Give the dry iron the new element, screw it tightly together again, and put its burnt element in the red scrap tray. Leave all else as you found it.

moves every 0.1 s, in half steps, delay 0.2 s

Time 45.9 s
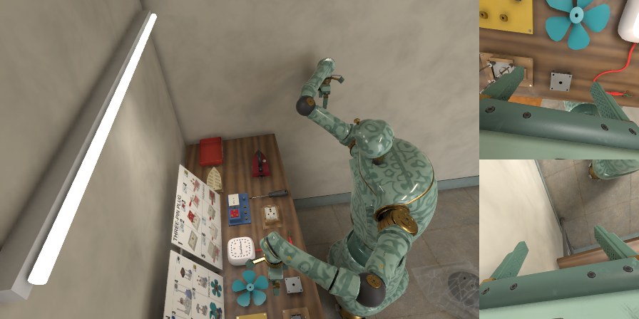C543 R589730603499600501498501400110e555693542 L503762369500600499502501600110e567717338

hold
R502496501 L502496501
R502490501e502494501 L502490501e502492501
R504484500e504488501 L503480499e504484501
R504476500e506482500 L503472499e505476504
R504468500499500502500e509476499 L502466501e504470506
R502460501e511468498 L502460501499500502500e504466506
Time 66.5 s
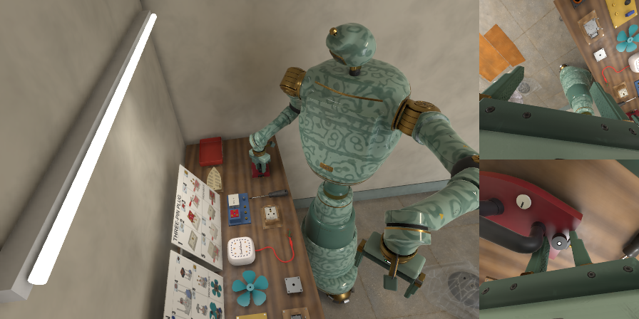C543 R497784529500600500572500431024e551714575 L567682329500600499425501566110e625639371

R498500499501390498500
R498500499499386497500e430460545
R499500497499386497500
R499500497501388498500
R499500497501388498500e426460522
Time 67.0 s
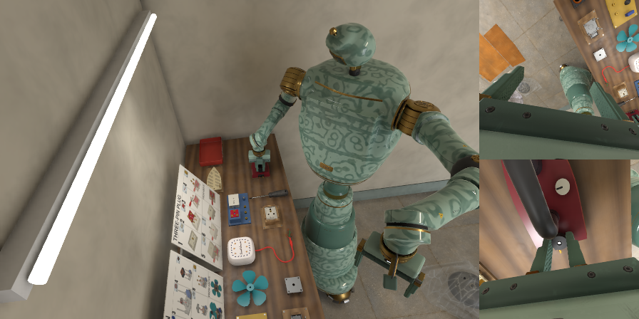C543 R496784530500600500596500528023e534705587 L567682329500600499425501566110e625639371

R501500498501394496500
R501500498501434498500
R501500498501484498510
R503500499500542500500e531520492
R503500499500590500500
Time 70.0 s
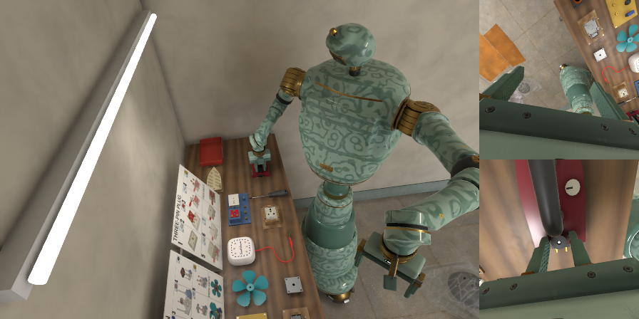C543 R496784529500600499600500494033e538707585 L567682329500600499425501566110e625639371

R502500501502606501500
R502500501502566501500
R500500500500524500500
hold
hold
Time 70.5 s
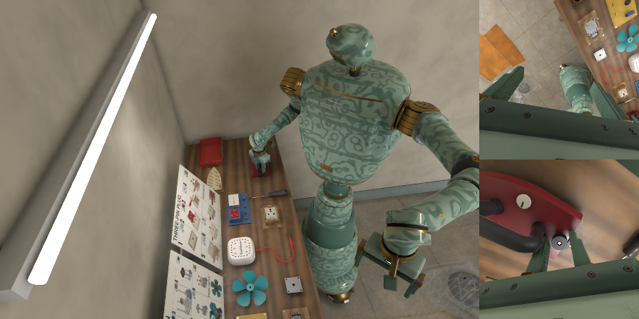C543 R497784529501600500571499429033e550715575 L567682329500600499425501566110e625639371

hold
hold
R500500500500454500479
R500500500500406500500e450468543
R497498501500388500500
R498498499501388498500
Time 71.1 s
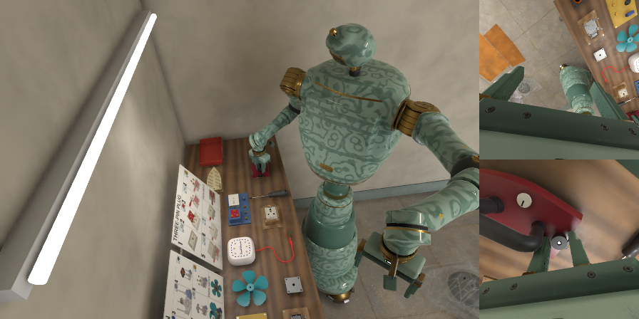C543 R497784529500600500585500447023e545711580 L567682329500600500425501566110e625639371

R498498499501388498500e429462536
R498498499501388498500
R499498497501386498500
R499498497501394498500e431462513
R501498498501434498500
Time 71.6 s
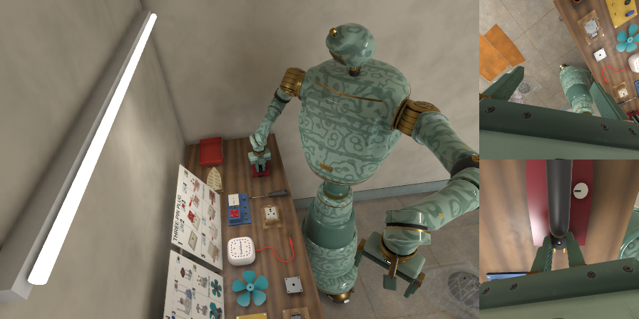C543 R497784530499600500583501556022e526700589 L567682329500600499425501566110e625639371

R501498498501484498511
R501498498501544498500
R500500500500590500500e556536487
R502500501500610500500
R501500503502614501500e574544472
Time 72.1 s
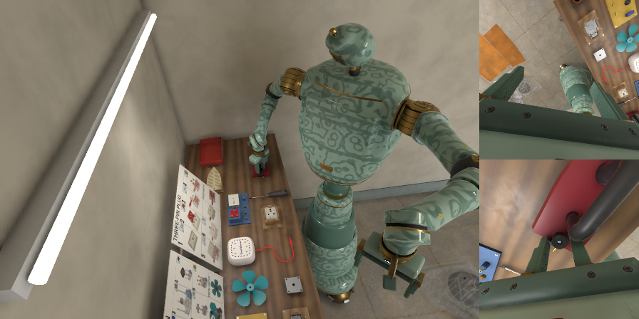C543 R496784529500600500579500561034e527701589 L567682329500600499425501566110e625639371

R500500500502612501500
R500500500501612503500e571544458
R502500501501612503500
R502500501499606502500
R502500501500566500500
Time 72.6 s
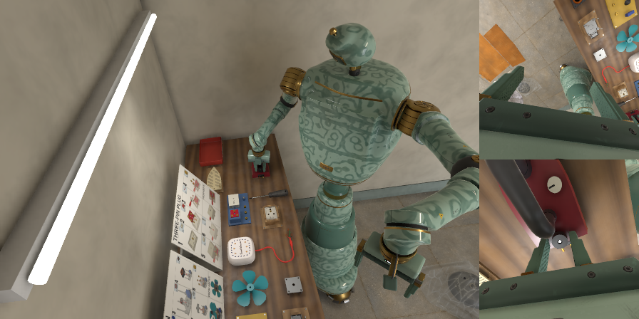C543 R496784529500600500588500453034e546712579 L567682329500600499425501566110e625639371

R500500500500516500479
R500500500500456500500e479488518
R498500499500412500500
R497500501501392498500
R497500501501388498500
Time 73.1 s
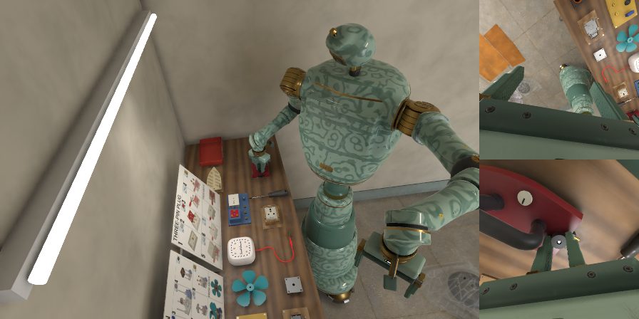C543 R496784529500600500585500447023e545712580 L567682329500600499425501566110e625639371

R497500501501386498500e431458536
R497500501501386498500
R497500501501386498500
R497500501501394498500e432460517
R497500501501434498500
